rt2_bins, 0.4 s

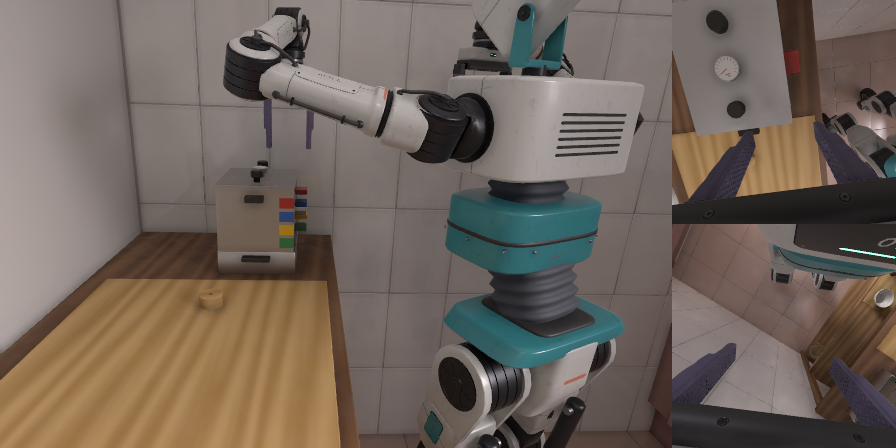R 290 -92 392, 0 0 -100, 0 100 0, 128. L 441 340 330, 0 0 -100, -40 -92 0, 80. Base. Camera -525 716 460, 84 -44 -30, -46 -89 4

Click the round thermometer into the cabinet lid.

1 128 128 128 128 128 128 0 128 128 128 128 128 128 95 128 128 128
